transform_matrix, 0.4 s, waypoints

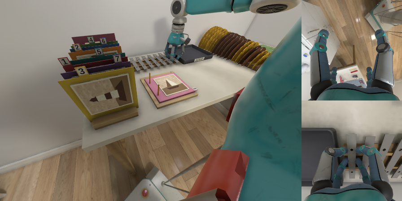R 454 -560 0, 0 0 -100, 92 39 0, 29, tips 0 -21 123, 21 0 123, 0 22 123, -21 0 123. L 344 467 347, 0 1 -100, 0 -100 -1, 126, tips 0 73 123, 73 0 123, 0 -73 123, -73 0 123. Base. Head -45 46. Camera 133 -57 248, 49 -49 -72, -71 -71 0
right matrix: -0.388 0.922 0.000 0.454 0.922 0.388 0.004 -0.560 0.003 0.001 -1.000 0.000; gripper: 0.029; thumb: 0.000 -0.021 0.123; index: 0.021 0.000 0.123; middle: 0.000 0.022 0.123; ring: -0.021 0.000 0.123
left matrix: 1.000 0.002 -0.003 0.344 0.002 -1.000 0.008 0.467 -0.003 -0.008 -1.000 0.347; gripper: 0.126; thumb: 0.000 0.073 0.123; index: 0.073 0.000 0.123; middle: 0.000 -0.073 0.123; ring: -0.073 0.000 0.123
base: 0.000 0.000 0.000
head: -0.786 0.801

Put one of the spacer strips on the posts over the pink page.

right matrix: -0.388 0.922 0.000 0.454 0.922 0.388 0.004 -0.559 0.003 0.002 -1.000 0.008; gripper: 0.015; thumb: 0.000 -0.017 0.121; index: 0.015 0.000 0.121; middle: 0.000 0.016 0.121; ring: -0.014 0.000 0.121
left matrix: 1.000 0.002 -0.002 0.343 0.002 -1.000 0.008 0.467 -0.002 -0.008 -1.000 0.347
head: -0.784 0.801
